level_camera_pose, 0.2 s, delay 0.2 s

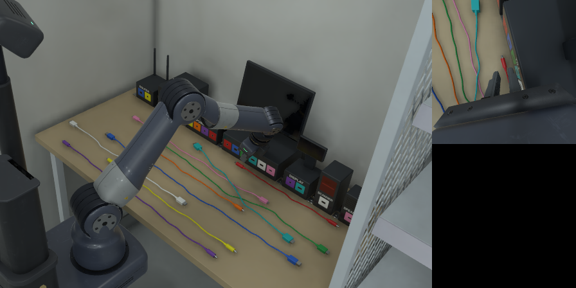R 186 1099 1357, -19 91 36, 66 -15 74, 19. Base. Camera 1969, 5 61 79, 100 -8 0
R546775589481591536566485574019 B500500500

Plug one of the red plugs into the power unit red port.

R546777590482591536566484574019
